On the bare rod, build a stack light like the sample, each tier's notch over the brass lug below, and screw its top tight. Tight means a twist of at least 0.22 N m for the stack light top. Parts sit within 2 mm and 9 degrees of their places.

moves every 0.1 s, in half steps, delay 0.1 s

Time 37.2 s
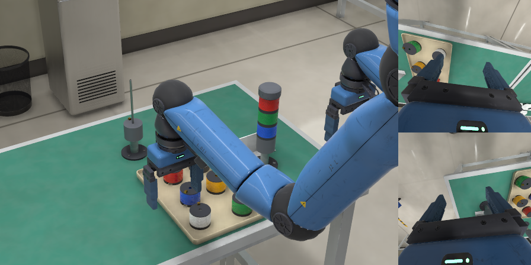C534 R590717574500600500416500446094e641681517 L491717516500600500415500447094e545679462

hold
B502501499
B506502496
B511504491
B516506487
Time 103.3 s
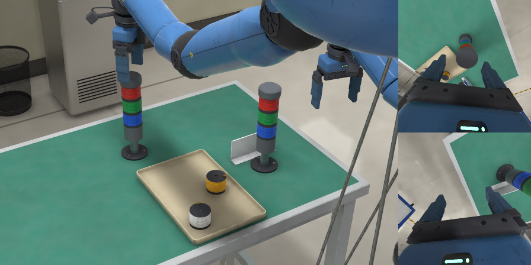C534 R589717611500600500405500468094e625681544 L461696612498600501527499596084e502650543

L526490453503500516500
L529494446503500518500
L530498442504500520500
L530498442504500520500
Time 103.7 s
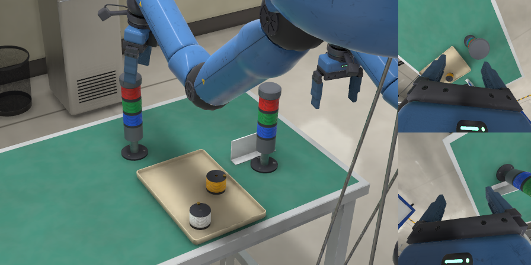C534 R589717611500600500405500468094e625681544 L467692600484599505527500596084e512667531

L525498451503500518500
L518498464502500512500
L510500480501500506500
hold
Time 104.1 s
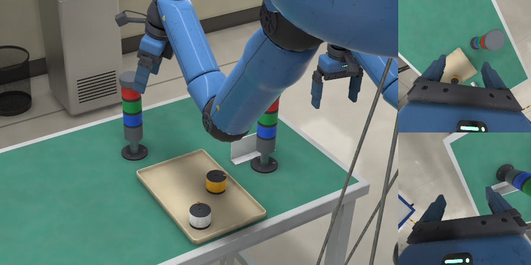C534 R589717611500600500405500468094e625681544 L472692591473596508527500596084e518674523

hold
L500500500
hold
hold
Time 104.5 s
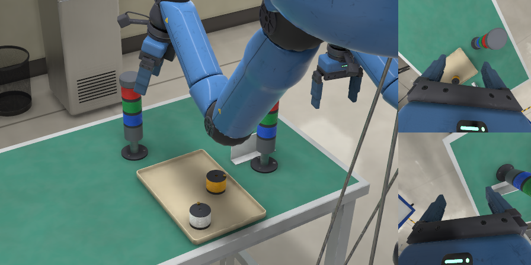C534 R588717611500600500405500468094e625681544 L472692591472596508527500596084e518674523

hold
hold
hold
hold
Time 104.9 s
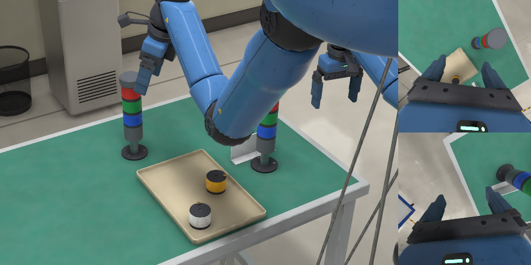C534 R589717611500600500405500468094e625681544 L472692590472596508527500596084e518674523

hold
hold
hold
hold
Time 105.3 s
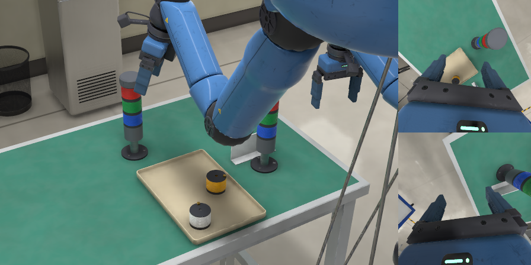C534 R589717611500600500405500468094e625681544 L472692591473596508527500596084e518674523

hold
hold
hold
hold
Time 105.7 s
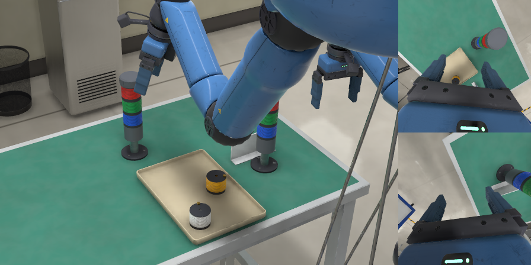C534 R589717611500600500405500468094e625681544 L472692590473596508527500596084e518674523

done
